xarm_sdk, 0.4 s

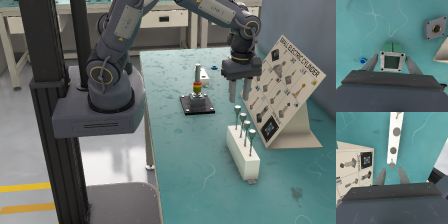R 459 -304 184, 0 0 -100, -98 -20 0, 35. L 618 264 85, 0 0 -100, 4 -100 0, 79. Base. Camera 136 -1270 680, 9 87 -48, 99 -11 -1
right.set_servo_cartesian([459.4, -303.7, 184.5, 180.0, 0.2, -78.6])
right.set_gripper_position(269)
left.set_servo_cartesian([618.2, 264.1, 84.9, 180.0, 0.2, 2.1])
left.set_gripper_position(611)
base.move(0.0, 0.0, 0.0)

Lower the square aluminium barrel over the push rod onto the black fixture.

right.set_servo_cartesian([459.3, -303.8, 184.5, 180.0, 0.2, -78.6])
left.set_servo_cartesian([618.5, 264.3, 83.3, 179.7, 0.0, 2.1])
left.set_gripper_position(293)
base.move(0.1, 0.1, 0.0)
